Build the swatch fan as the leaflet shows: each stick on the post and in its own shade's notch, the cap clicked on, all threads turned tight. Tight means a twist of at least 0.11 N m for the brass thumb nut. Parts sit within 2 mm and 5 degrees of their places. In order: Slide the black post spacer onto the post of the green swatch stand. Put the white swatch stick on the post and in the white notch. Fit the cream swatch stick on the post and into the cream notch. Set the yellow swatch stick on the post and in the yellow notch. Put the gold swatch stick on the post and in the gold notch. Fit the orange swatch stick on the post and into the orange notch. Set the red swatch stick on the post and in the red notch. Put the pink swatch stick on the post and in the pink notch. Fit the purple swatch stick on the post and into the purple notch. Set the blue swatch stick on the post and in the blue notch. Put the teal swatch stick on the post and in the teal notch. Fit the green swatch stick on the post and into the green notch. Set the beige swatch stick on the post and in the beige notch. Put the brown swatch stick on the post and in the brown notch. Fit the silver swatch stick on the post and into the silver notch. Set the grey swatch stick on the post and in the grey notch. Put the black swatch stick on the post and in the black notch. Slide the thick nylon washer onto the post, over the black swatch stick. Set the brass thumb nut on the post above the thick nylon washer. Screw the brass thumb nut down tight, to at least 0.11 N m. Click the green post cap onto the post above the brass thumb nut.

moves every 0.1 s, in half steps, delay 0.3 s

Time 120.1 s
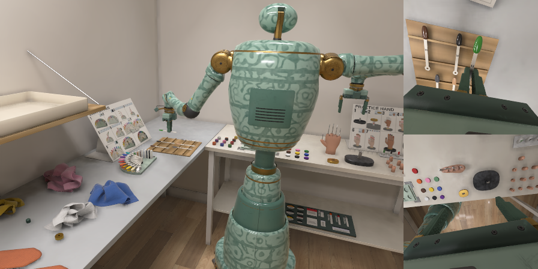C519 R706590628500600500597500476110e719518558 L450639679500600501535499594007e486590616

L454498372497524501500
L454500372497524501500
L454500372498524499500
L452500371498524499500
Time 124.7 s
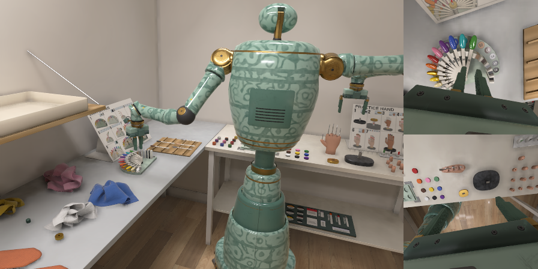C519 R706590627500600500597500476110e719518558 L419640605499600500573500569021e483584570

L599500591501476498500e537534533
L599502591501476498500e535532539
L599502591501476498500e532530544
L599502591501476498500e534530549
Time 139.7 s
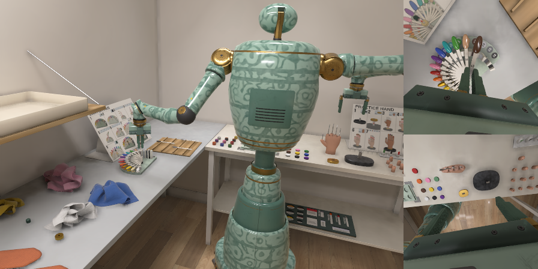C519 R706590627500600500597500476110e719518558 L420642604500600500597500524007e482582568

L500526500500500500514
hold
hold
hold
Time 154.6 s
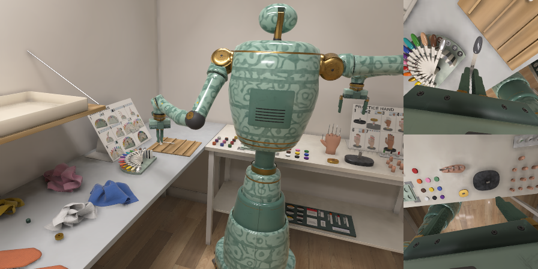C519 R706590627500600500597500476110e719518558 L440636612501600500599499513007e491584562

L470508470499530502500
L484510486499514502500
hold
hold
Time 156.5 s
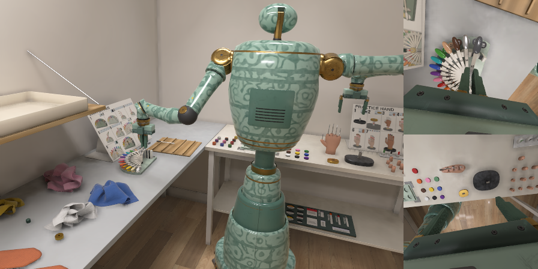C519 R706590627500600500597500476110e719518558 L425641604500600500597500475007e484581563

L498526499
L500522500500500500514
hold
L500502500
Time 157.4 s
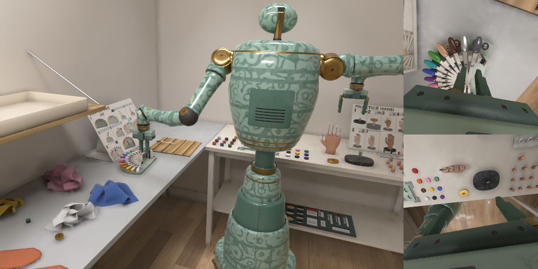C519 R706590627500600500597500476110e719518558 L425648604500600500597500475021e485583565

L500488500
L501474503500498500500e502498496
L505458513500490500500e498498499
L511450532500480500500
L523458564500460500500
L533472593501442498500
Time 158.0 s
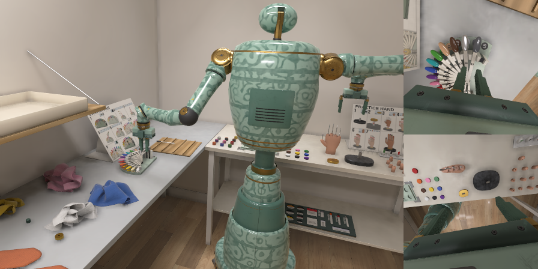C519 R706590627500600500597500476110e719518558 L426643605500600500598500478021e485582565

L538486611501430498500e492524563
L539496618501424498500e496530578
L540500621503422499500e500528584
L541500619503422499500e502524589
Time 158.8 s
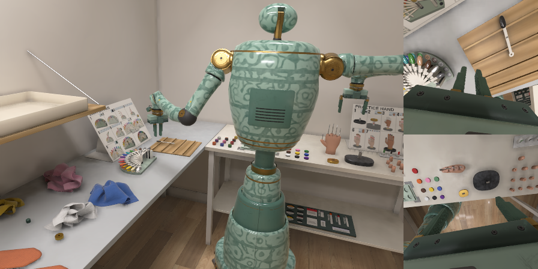C519 R706590627500600500597500476110e719518558 L440637648500600500575500566021e484590592

L527552579502448501500
L517562552502466501500
L509554524502484501500
L502536505
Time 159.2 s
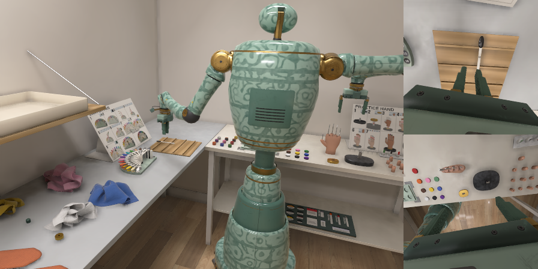C519 R706590628500600500597500476110e719518558 L448644670500600499537501593021e488592610

L499518497
hold
hold
hold
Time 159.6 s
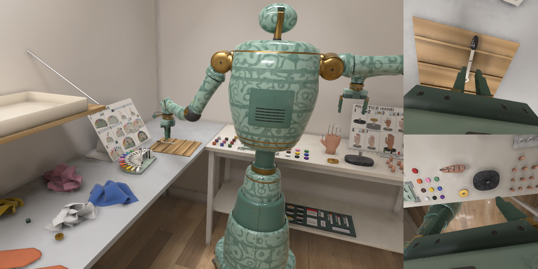C519 R706590627500600500597500476110e719518558 L449652673500600500530500595021e488592613

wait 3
L499512497501498498500
L497524496
L497530496
L499528497
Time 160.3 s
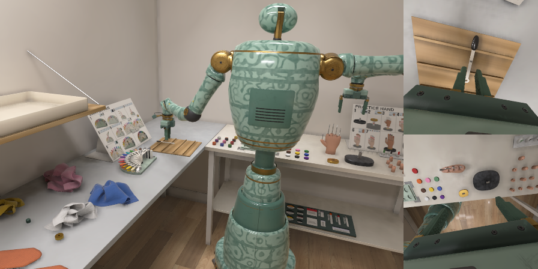C519 R706590627500600500597500476110e719518558 L449652673500600500530500595021e488592613

hold
L500504500499500502486
L497500501
L497500501500500500500
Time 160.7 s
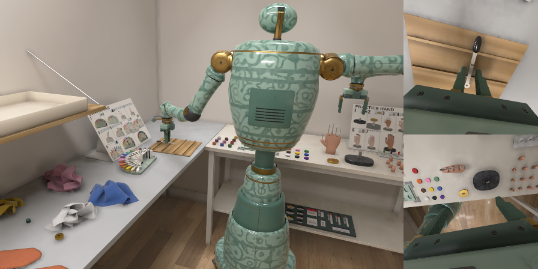C519 R706590627500600500597500476110e719518558 L449658673500600500529500596021e488592613

L498500499501500498497
hold
L500500500500500500500
hold
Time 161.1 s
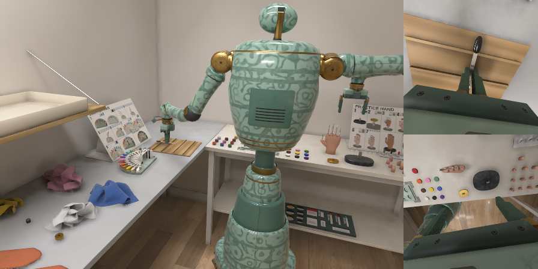C519 R706590627500600500597500476110e719518558 L448658673500600500529500596007e488591613

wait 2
L500490500
L499476497
L498452495500504500500
L499432488500508500500
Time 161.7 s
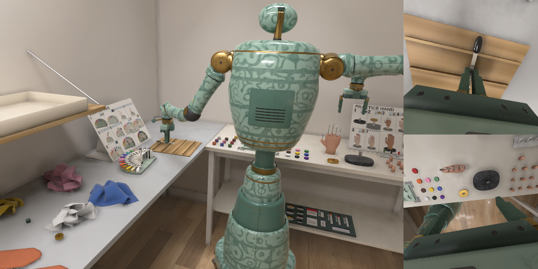C519 R706590627500600500597500476110e719518558 L448658673500600500529500596007e488591613

L495420469500520500500
L488424446498536499500
L479442419497554501500
L475464398497570501500
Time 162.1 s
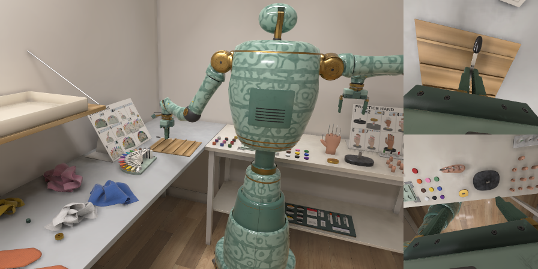C519 R706590627500600500597500476110e719518558 L448647671500600501533499594007e488592610

L472482385497580501500
L471494380498582499500
L469500379498582499500
L470500382498582499500e503476409
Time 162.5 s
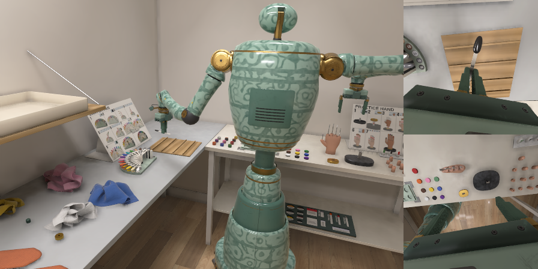C519 R706590627500600500597500476110e719518558 L443636651499600500573500568007e485591592

L470500382497582501500e509476416
L470500382497580501500e513474422
L471502384497578501500e515472427
L473502394499574502500e516474439
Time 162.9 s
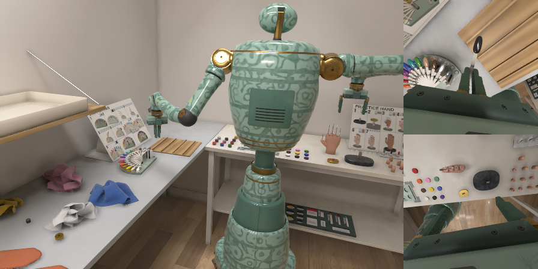C519 R706590627500600500597500476110e719518558 L437636629500600501597499522007e485586572

L478504415499562502500e512480455
L483506437500546500500e509486471
L491508463498526499500
L493508481497512501500
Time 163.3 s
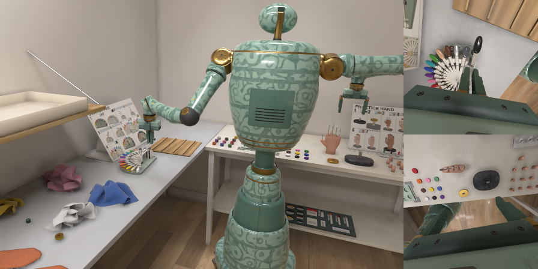C519 R706590627500600500597500476110e719518558 L431637605500600500595500469007e488580559

L498506495499504502500
hold
L500500500500500500500
L500500500
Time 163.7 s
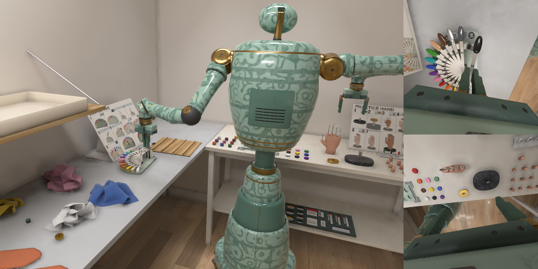C519 R706590627500600500597500476110e719518558 L429638598500600500588500453007e488580557

hold
hold
hold
L497500512
L492502521
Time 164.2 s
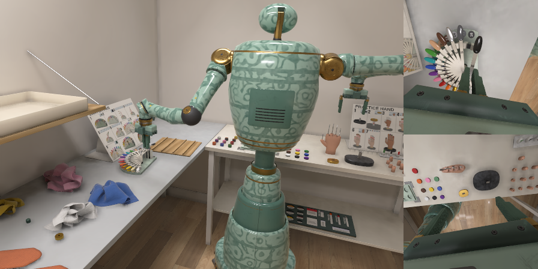C519 R706590627500600500597500476110e719518558 L429638598500600500588500453007e488580557

L490504526
L492504523
L495506515
L499510506
L502514501
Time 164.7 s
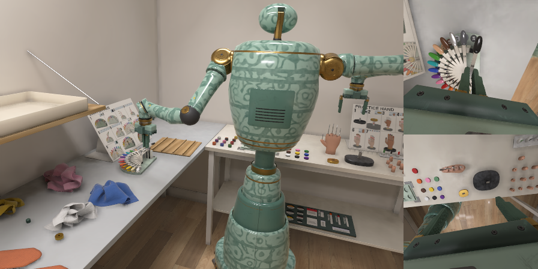C519 R706590627500600500597500476110e719518558 L428639602500600500588500453007e486580560

L501518498
L500524500
L500528500
L500524500
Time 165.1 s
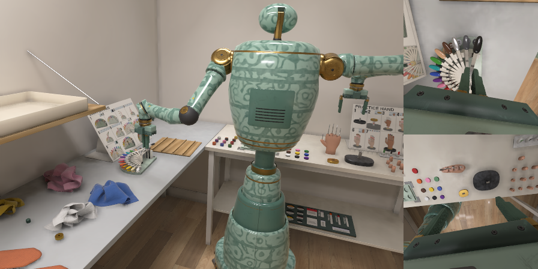C519 R706590627500600500597500476110e719518558 L428641603500600500588500453007e486581562

L500518500500500500514
hold
hold
hold
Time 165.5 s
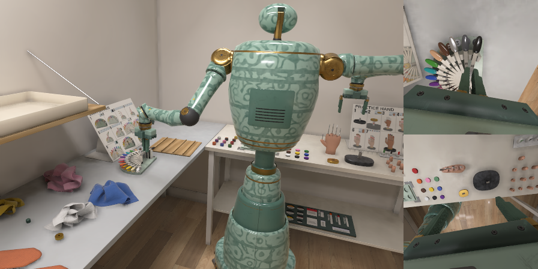C519 R706590627500600500597500476110e719518558 L428647603500600500588500453007e486582563

hold
hold
L500488500e503502499
L502474501e502498496
L513460510500496500500
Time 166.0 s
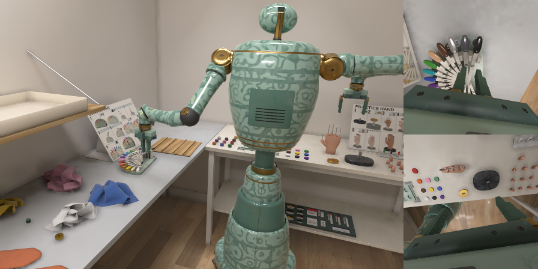C519 R706590627500600500597500476110e719518558 L428647603500600500588500453021e486582563

L527454522500492500513
L552460544500486500500
L573474566501480498500
L589488578501474498500e524524516
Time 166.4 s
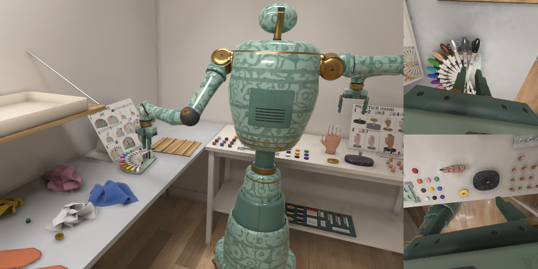C519 R706590627500600500597500476110e719518558 L430640606500600500589500455026e487582562

L596498583501472498500e525530527
L597500586501472498500e524532533
L597502586501474498500e521530541
L597502586501474498500e522532548
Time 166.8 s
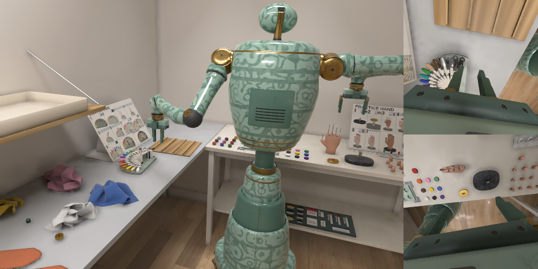C519 R706590627500600500597500476110e719518558 L450636623499600500596500473034e491586564

L597502586501472498500e525532554
L595504585501472498500e529534560
L592506581501472498500e535532565
L581508572501476498500e538528560
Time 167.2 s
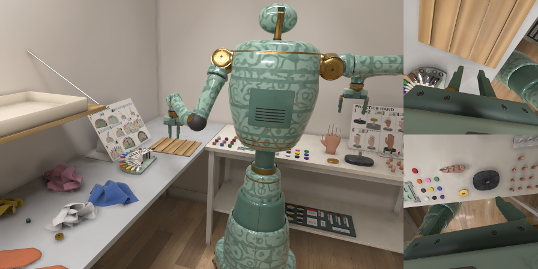C519 R706590627500600500597500476110e719518558 L467636639500600500599500490034e496592573

L568508561501480498500
L545508541501486498500
L528504524500492500500
L513502510
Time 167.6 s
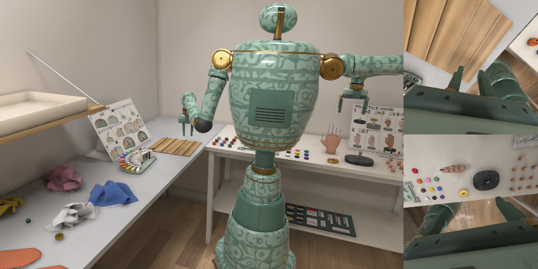C519 R706590627500600500597500476110e719518558 L485638654500600500600500507034e504598586

hold
L500500500501500498500
hold
hold
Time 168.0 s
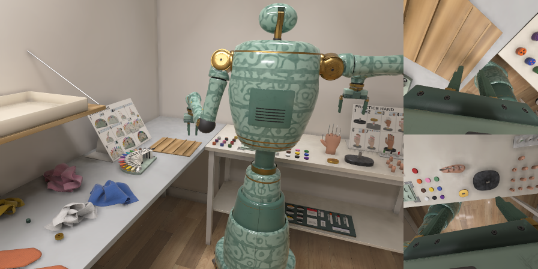C519 R706590627500600500597500476110e719518558 L489639657500600500599501511034e506599589

hold
B496501500
B490503501
B482505501
B475507502
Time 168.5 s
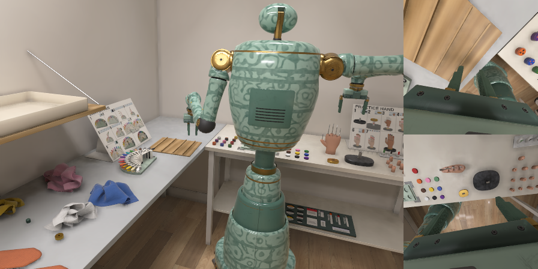C519 R706590627500600500597500476110e718518558 L489638657500600500599500511034e506599588

B467510502
B461512503
B454513503
B449514504
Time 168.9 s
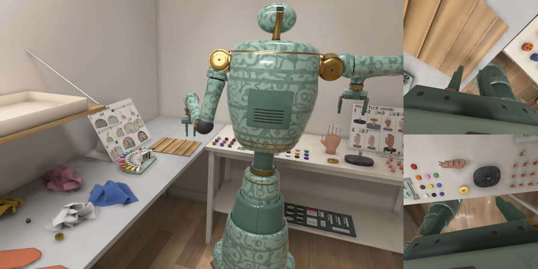C519 R702590620500600500597500477110e713518549 L484638649500600500599500511034e501599579

B444516504
B440518504
B436519504
B434519504
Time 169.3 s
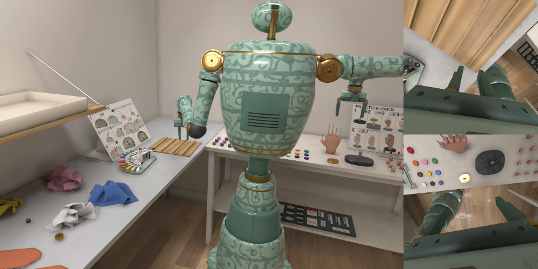C519 R691590604500600500597500478110e703518532 L473638631500600500599500512034e490599560

B432519505
B431520505
B431520505
B433519504
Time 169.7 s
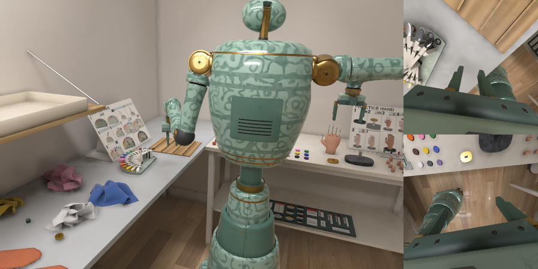C519 R677590581500600500598500479110e689518509 L459639605500600500599500513034e476599533

B435519504
B438518504
B441517504
B445516504
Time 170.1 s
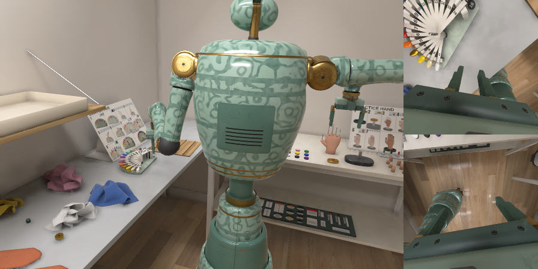C519 R662590556500600501598500480110e676518484 L443639577500600500599500515034e462599506

B449515504
B455513503
B462511503
B468509502
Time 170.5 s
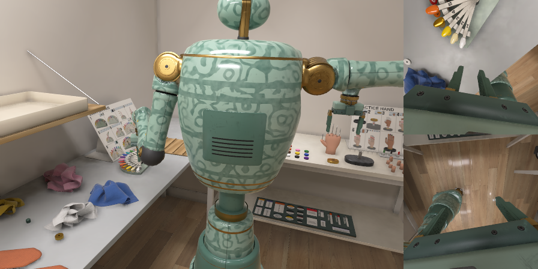C519 R648590532500600501598500482110e665518464 L429638551500600500599500516034e451599484

B475507502
B482505501
B491503501
hold
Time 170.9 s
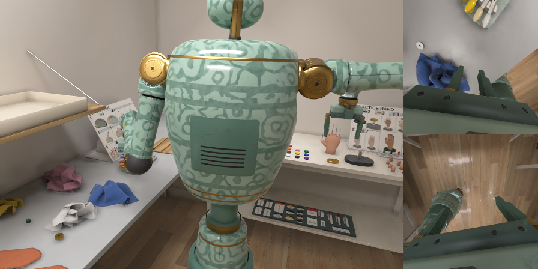C519 R642590520500600501598500482110e658518452 L423638537500600500599500517034e444599470

hold
hold
hold
hold
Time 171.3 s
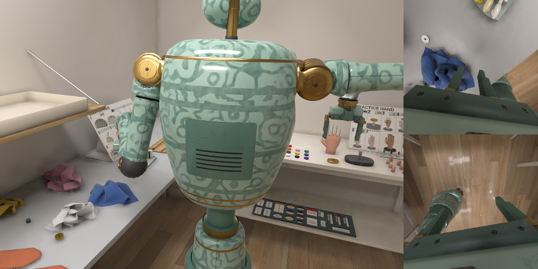C519 R640590518500600501598500482110e657518450 L421638535500600500599500517034e443599468

hold
hold
L491502505
L480506510500498500500
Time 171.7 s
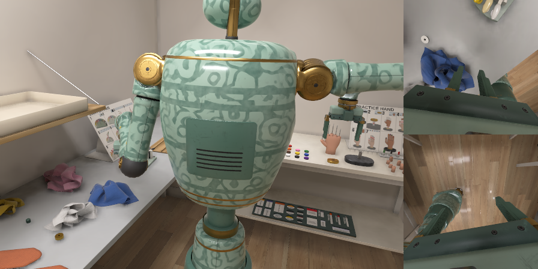C519 R640590518500600501598500482110e657518450 L421638535500600500599500517034e443599468

L460512523500496500500
L443518533500496500500
L419526535500494500500
L403532527502492501500
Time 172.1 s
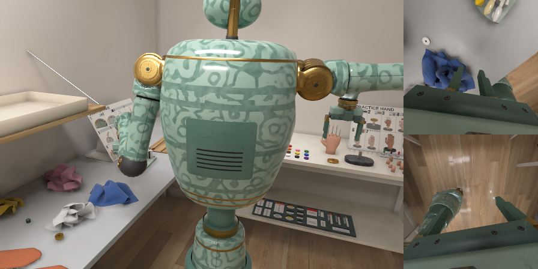C519 R641590518500600500598500482110e657518450 L419640537500600500598500518034e440599471

L393538507502492501500
L394540485501492503500
L412538472501494503500
L433532468501496503500
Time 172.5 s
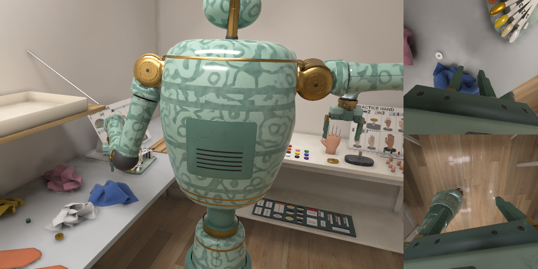C519 R640590519500600500598500482110e657518450 L401646543501600500597499522034e429595478

L458524471
L479516479
L493508488
hold
